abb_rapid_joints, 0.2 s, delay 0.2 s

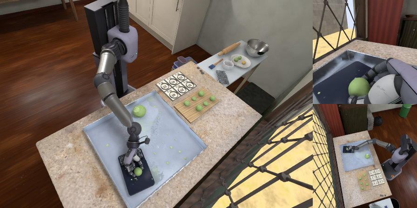R joints 108 62 45 55 51 43 -34, 599 -619 49, 73 -19 -65, -25 -97 0, 21, tips 12 15 105, 12 62 106, 6 36 62, -8 34 55. Torso joints 598. Base. Camera 701 -772 863, -24 54 -81, 85 52 10
MoveAbsJ [107.9,61.7,44.7,55.4,51.1,43.0,-33.8], vmax, fine, tool0;
g_MoveTo 21.0;
Set_thumb [12.3,15.4,105.1];
Set_index [12.1,61.7,105.9];
Set_middle [5.6,36.4,61.9];
Set_ring [-8.2,33.8,55.1];
Set_torso [597.5];
Set_base [0.0,0.0,0.0];

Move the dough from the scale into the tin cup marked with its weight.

MoveAbsJ [108.1,61.8,44.8,55.4,51.1,43.2,-34.0], vmax, fine, tool0;
g_MoveTo 3.9;
Set_thumb [13.5,18.4,104.0];
Set_index [13.3,53.7,104.7];
Set_middle [5.6,36.4,59.9];
Set_ring [-8.2,33.8,53.1];
